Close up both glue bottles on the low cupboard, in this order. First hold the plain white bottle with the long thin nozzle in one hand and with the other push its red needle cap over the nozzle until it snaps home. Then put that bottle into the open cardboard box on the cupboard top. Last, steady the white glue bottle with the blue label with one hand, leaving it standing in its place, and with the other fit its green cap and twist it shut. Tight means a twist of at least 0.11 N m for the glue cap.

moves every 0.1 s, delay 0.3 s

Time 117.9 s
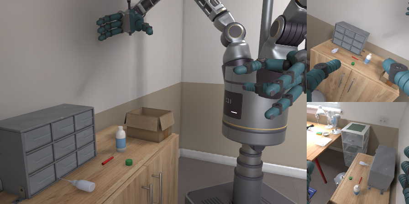C513 R468477541495534406400497505202t500381732i537616735m500616735r463616735e557385661 L578523438403519513507469595094t500572732i537336707m500450733r463336707e671397447

Ri500528487r500528487 Lt500488500m500504491
Ri500539478r500539478 Lt500488494
Ri500528483r500528483 Lt500488488
Ri500519485r500519485 Lt500489483
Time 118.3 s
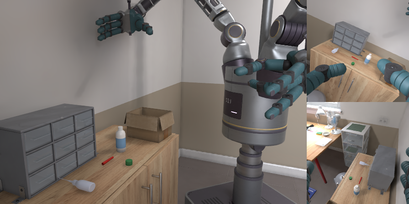C513 R468477541495534406400497505202t500381732i537624732m500616735r463624732e557385661 L578523438403519513506469595069t500559732i537336707m500462714r463336707e671397447

Ri500510491r500510491 Lt500489480
Lt500493496i500503503m500503499r500503503
Lt500503508i500509507r500509507
Lt500504510i500509507m500504499r500509508
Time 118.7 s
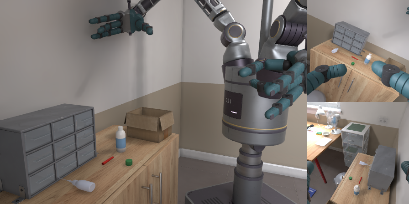C513 R468477541495534406400497505202t500381732i537659711m500616735r463659711e557385661 L578523438403519513507469595051t500544719i537336707m500464710r463336707e671397447

R501501499500499501500t500505500m500495500 L496500500499500499500t500505504i500497497m500498501r500497497
R500508494502496504500t500510500m500490500 L487505497498501497500t500497492
R499515488504493506500t500511500m500489500 L477510493497502495500t500495488
R498521482506491508500t500510500m500489500 L469515490495503493500t500496489
